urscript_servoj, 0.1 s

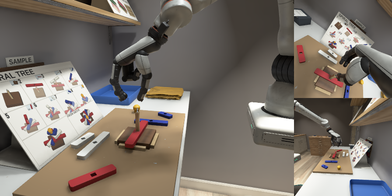R joints -37 12 106 -44 40 44, 585 331 183, 0 0 -100, 99 10 0, 38, tips 21 37 176, 34 96 178, 9 96 178, -14 57 94, -30 56 85. Torso joints 522. Base. Camera 310 901 354, 35 -90 -28, -93 -36 0
servoj([-0.6448, 0.2083, 1.8462, -0.7708, 0.6937, 0.7765])
rq_move(184)
set_thumb([0.021, 0.037, 0.176])
set_index([0.034, 0.096, 0.178])
set_middle([0.009, 0.096, 0.178])
set_ring([-0.014, 0.057, 0.094])
set_little([-0.030, 0.056, 0.085])
set_torso([0.522])
set_base([0.000, 0.000, 0.0000])

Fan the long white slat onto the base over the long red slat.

servoj([-0.6574, 0.3452, 1.6416, -0.7553, 0.7733, 0.7191])
set_thumb([0.022, 0.037, 0.176])
